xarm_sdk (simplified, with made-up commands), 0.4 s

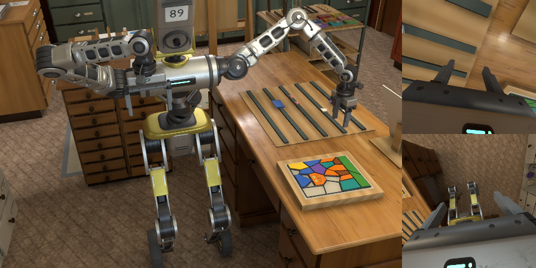R 318 -126 352, 0 0 -100, 0 -100 0, 110. L 138 653 72, 0 0 -100, 100 8 0, 65. Base. Camera 1397 -177 931, -83 16 -54, 22 98 -5
right.set_servo_cartesian([317.6, -126.2, 351.7, -179.9, 0.1, 0.0])
right.set_gripper_position(850)
left.set_servo_cartesian([137.6, 653.1, 71.6, -180.0, 0.0, 94.8])
left.set_gripper_position(501)
base.move(0.0, 0.0, 0.0)

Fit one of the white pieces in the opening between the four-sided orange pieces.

right.set_servo_cartesian([317.6, -126.2, 351.8, -180.0, 0.0, 0.0])
left.set_servo_cartesian([52.3, 726.2, 69.7, -179.7, -0.2, 80.1])
base.move(-0.2, 0.0, 0.0)
